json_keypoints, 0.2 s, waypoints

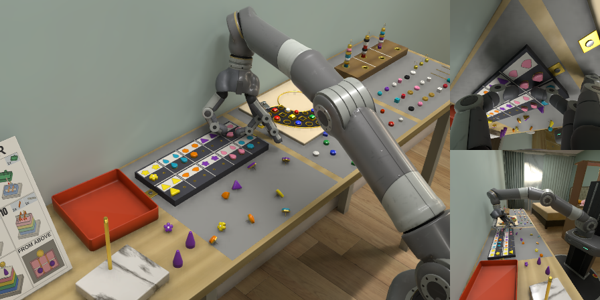R 641 -341 30, -4 32 -95, -92 -37 -9, 20, tips 0 -23 158, 30 117 164, 0 21 161, -30 119 161. Base. Camera 217 899 939, 27 -76 -59, -93 -37 5
{"arm": {"points": [645.8, -379.1, 144.0, 659.5, -333.7, 32.0, 622.4, -348.6, 28.6], "thumb": [0.0, -22.8, 157.8], "index": [30.3, 116.6, 164.1], "middle": [0.0, 20.6, 160.7], "ring": [-30.3, 119.2, 161.0]}, "base": [0.0, 0.0, 0.000]}

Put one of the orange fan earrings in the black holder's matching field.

{"arm": {"points": [652.1, -366.1, 174.8, 666.1, -320.5, 62.8, 628.5, -335.7, 59.4], "thumb": [0.0, -22.0, 157.8], "index": [30.3, 124.2, 156.9], "middle": [0.0, 21.0, 160.8], "ring": [-30.3, 124.2, 157.5]}}
